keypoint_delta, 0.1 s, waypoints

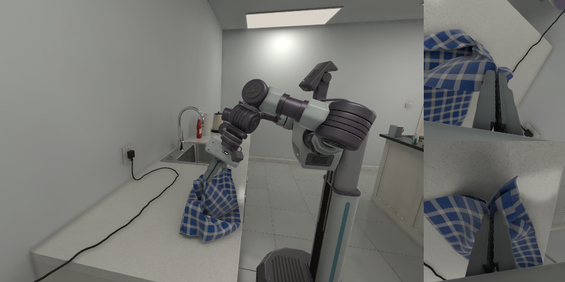R 70 421 944, -3 98 -21, 98 -1 -18, 3. L -19 272 533, -51 85 -11, -85 -52 -1, 3. Camera 1387, 0 26 97, 100 -1 0

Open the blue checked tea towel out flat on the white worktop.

R498484506503500500494500502 L497494501493495498500501500
